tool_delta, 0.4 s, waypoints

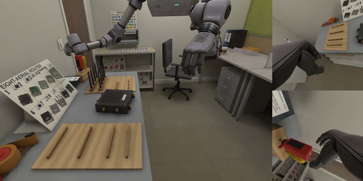R -507 260 1161, 9 52 85, -99 10 4, 69, tips 15 5 125, 24 89 125, 5 89 125, -15 89 122, -37 88 109. L 201 196 520, 0 100 0, 76 0 65, 29, tips 15 -19 125, 22 -61 125, 5 -64 125, -13 -67 121, -31 -61 109. Base. Camera 1366, -2 47 88, 100 3 0

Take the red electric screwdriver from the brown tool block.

R509499508499501499501t500500500i500500500m500500499r500500500l500501500 L500500501500500500482t500489500i499509500m500508500r500508500l502509500 B500500500
